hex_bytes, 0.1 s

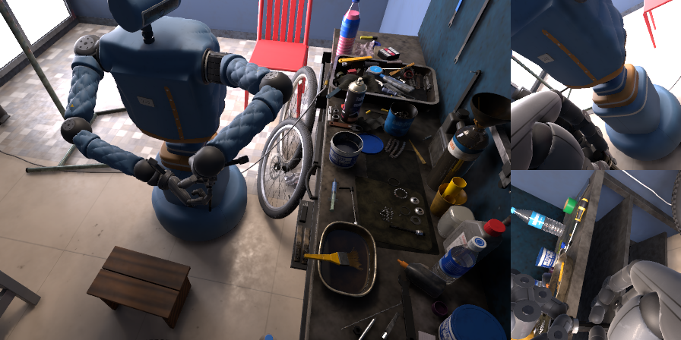R -134 789 591, 97 -3 23, 22 44 -87, 0, tips 17 36 107, 24 52 109, 6 45 63, -14 43 56. L -136 740 589, 1 100 0, 44 0 -90, 6, tips 16 -37 122, 25 -61 124, 6 -56 122, -13 -40 64. Camera 876, 0 76 65, 100 0 0

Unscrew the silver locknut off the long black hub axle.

800800801800800800FFF80080080080080080080080080080080080080B7FF7FF80180555BFFF7FA8198088008008008007E98068008007F4
